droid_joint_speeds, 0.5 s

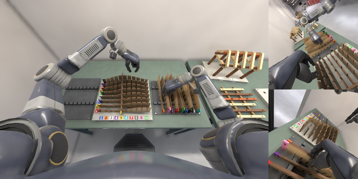R joints 65 52 -76 84 87 -89 -77, 436 -244 90, -1 0 -100, 0 100 0, 1, tips 15 39 124, 23 55 125, 5 55 125, -10 40 60, -21 40 55. L joints 22 79 -72 69 101 -78 -45, 522 8 238, -5 0 -100, -1 100 0, 10, tips 15 -29 124, 15 -64 125, 7 -44 74, -10 -40 66, -21 -39 60. Torso joints 673. Base. Head 0 57. Camera 104 -1 664, 54 0 -84, 0 -100 0

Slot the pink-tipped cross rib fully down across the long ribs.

[0.01, 0.11, 0.05, 0.10, 0.11, -0.05, 0.10, 1.00, 0.000, 0.000, 0.000, 0.000, 0.000, 0.000, 0.000, 0.000, 0.000, 0.001, 0.002, -0.006, 0.000, 0.001, -0.002, 0.00, 0.00, 0.00, 0.00, 0.00, 0.00, 0.00, 0.89, 0.000, 0.000, 0.000, 0.000, 0.000, 0.000, 0.000, 0.000, 0.000, 0.000, 0.000, 0.000, 0.000, 0.000, 0.000, -0.001, 0.000, 0.000, 0.000, 0.00, 0.00]
